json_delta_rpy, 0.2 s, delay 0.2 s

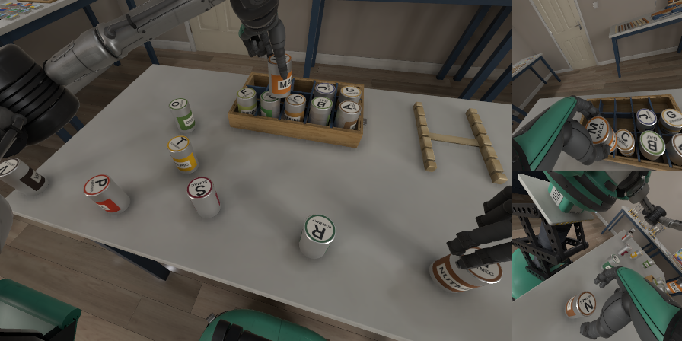R 324 -236 932, 2 0 -100, -27 96 -1, 74, tips 15 2 124, 24 91 126, 7 91 126, -10 40 66, -21 39 59. L 618 126 997, 14 -26 -96, -88 -47 0, 43, tips 15 -14 125, 24 -72 125, 6 -73 126, -10 -41 57, -22 -41 52. Base. Head 17 43. Camera 153 24 1244, 57 21 -79, 29 -96 -5

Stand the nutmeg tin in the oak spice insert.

{"right": {"grip": 0.78}, "left": {"position": {"x": 24.6, "y": -12.8, "z": 0.9}, "rotation": {"roll": 0.0, "pitch": 0.0, "yaw": 5.5}, "grip": 0.29, "ring": {"ring_x": 0.1, "ring_y": -1.4, "ring_z": -1.4}}}
